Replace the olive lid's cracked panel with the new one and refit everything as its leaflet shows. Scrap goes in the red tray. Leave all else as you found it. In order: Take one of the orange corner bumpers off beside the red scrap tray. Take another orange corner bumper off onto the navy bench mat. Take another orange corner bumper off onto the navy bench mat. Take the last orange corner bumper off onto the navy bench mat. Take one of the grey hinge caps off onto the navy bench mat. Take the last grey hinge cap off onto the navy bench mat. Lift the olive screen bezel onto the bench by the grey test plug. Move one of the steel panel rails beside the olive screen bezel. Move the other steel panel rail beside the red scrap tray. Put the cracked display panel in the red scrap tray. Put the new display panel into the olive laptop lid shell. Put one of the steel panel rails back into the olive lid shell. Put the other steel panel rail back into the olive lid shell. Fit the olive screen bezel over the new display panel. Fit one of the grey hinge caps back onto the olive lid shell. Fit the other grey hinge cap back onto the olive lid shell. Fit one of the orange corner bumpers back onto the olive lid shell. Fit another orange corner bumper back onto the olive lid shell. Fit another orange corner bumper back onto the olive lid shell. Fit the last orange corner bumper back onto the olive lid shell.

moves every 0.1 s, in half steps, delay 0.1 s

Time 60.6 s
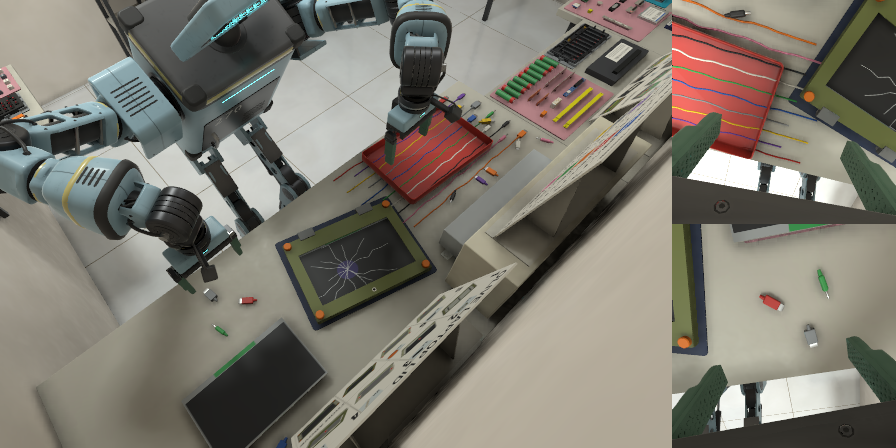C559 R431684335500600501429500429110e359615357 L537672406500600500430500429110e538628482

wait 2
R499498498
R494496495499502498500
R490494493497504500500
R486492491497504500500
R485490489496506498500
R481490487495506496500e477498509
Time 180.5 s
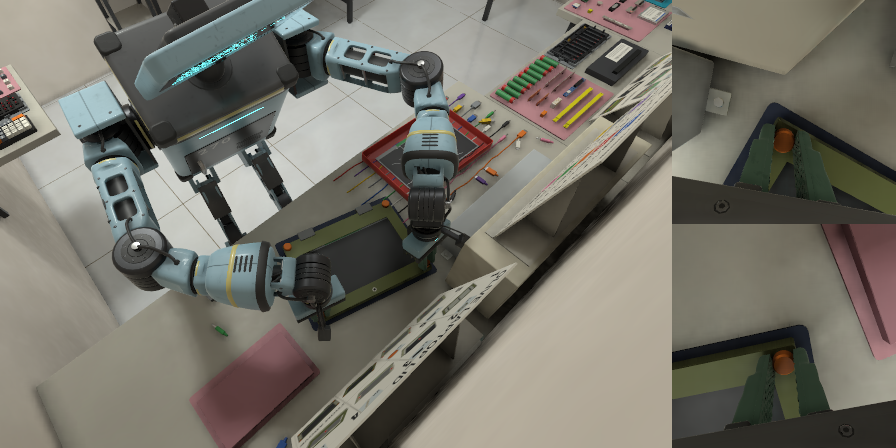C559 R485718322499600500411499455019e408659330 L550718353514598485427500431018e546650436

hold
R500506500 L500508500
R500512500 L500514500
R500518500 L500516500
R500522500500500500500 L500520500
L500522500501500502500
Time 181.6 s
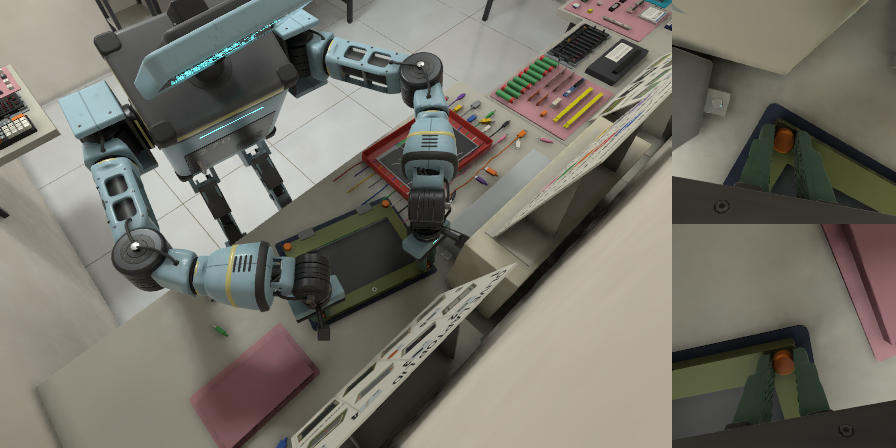C559 R485719322500600500411500455019e408660330 L550718353514598485428500431018e546650437

L498486501
hold
hold
hold
R500504500 L498502501
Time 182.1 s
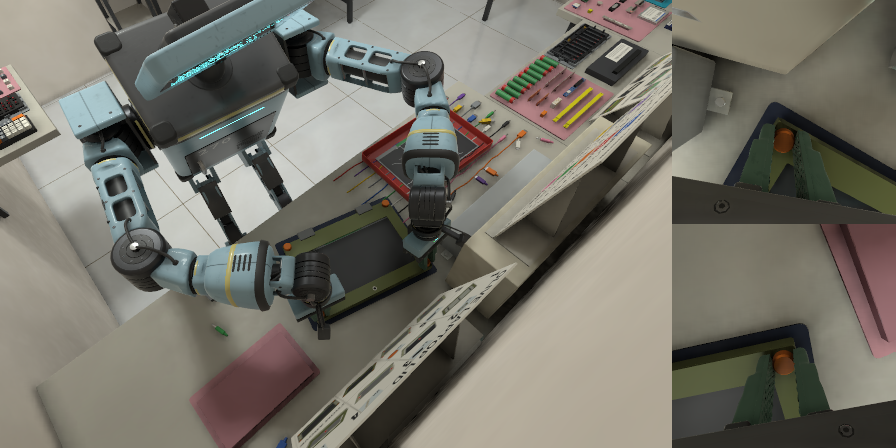C559 R485717322500600500411500455019e408659330 L550717353514598485428500431018e546650437

R500508500 L498508501
hold
R498502501500500500518 L498500501500500500518
hold
hold
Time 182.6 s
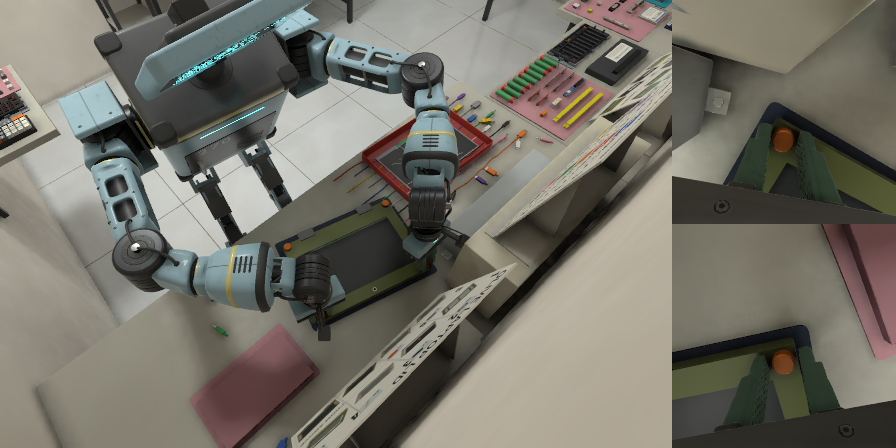C559 R485718322500600500411500455037e408660330 L550718353514598485428500431037e546650437

hold
L502502499
hold
hold
R498484501 L498486501
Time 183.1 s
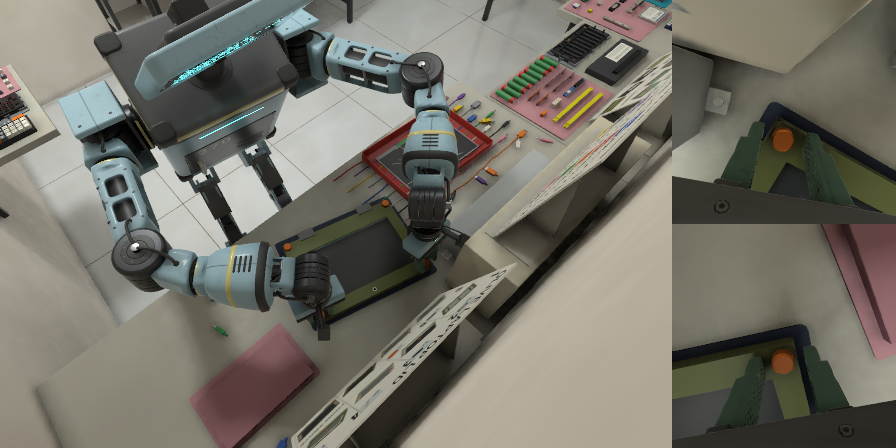C559 R485718323500600500411500455037e408660330 L550718353514598485428500431036e546650437

R496466508 L496470508
R487452534 L478460531500506500500
R476446562500500500540e475466489 L458460555500512500540e516464550
R467444578500500500540e472460488 L450460568500514500540
R465446582501500502540 L446462576502514499540
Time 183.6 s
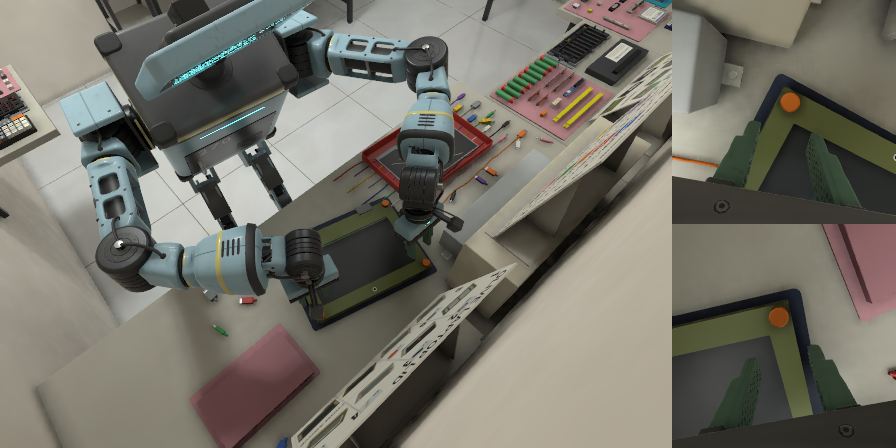C559 R479704336500600499411500455065e402652328 L541707365513598484422500437065e549643447

R465448582501502502532 L446464576502514499532
R465448582 L445466574501514502500
R466446583 L443464575501516502500
R465446585e495466504 L444464577501516502500e506480557
R466446583e499462506 L448466575501514502500e503480552
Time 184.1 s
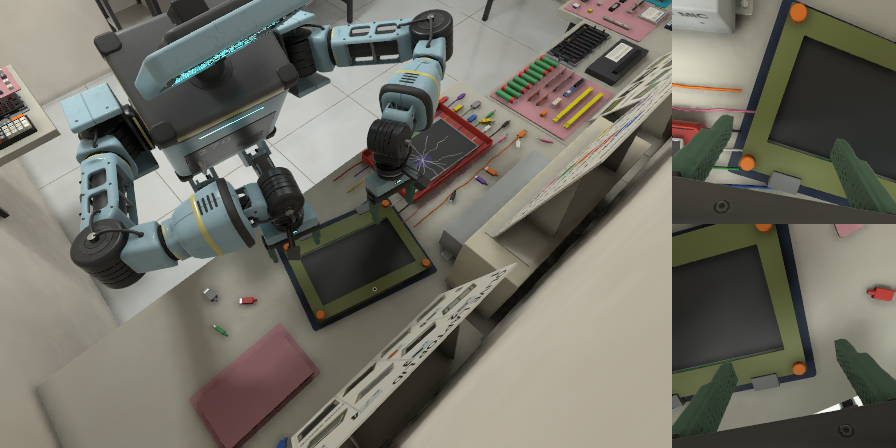C559 R469690359500600499410499456090e399644327 L526697386511598482414500449090e553638463

R469450577e504466509 L450468568503514500500e503486545
R476464559e506476508 L461476552503510500500e501490532
R485478538e504484505 L475486533501506502500
R493488517 L488494514
hold
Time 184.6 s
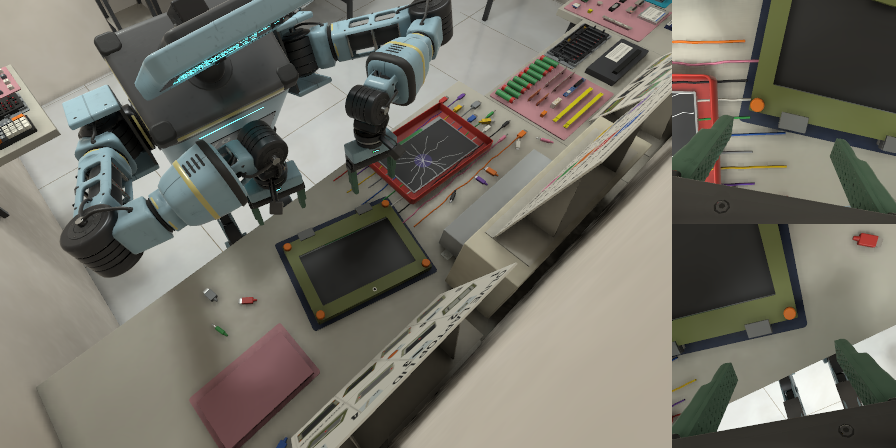C559 R464682370500600499410499456090e400638329 L518692396509598481411500455090e553636472

L500500500
hold
hold
hold
hold
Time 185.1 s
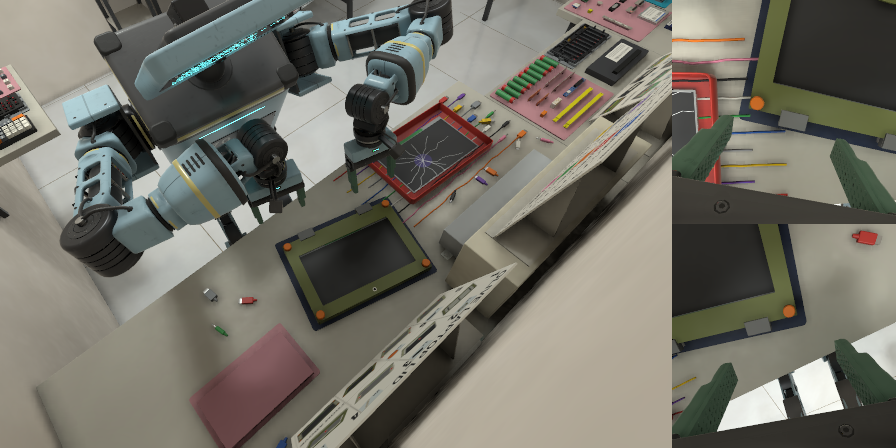C559 R464682370499600500410499456090e400638329 L518692396509598482411500455090e553636472

hold
hold
hold
hold
hold
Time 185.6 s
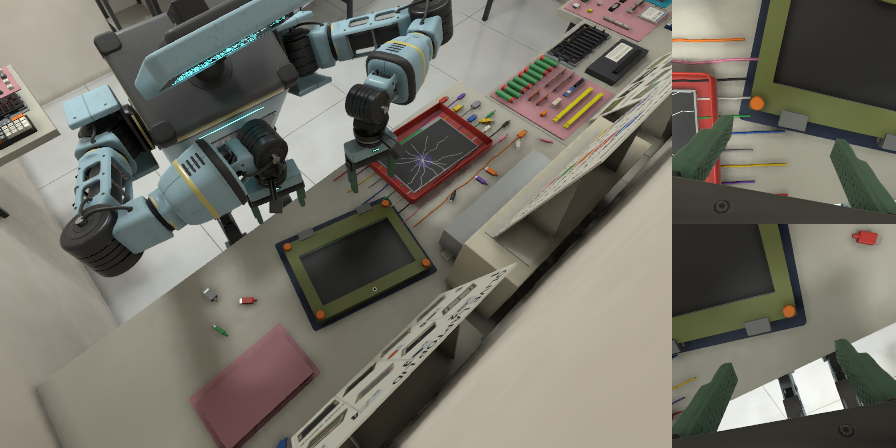C559 R464682370499600500410499456090e400638329 L518692396509598482411500455090e553636472

done
